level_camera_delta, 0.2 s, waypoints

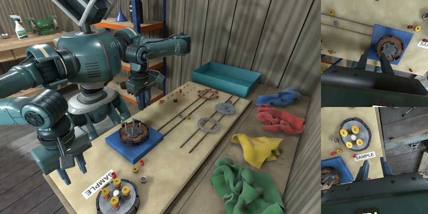R -230 402 284, -1 100 0, -65 -1 -76, 34. L -68 390 596, 6 100 3, -65 6 -76, 34. Base. Camera 567, -1 56 83, 100 1 0

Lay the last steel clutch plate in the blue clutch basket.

R500501500 L558507516500499501500 B500500500
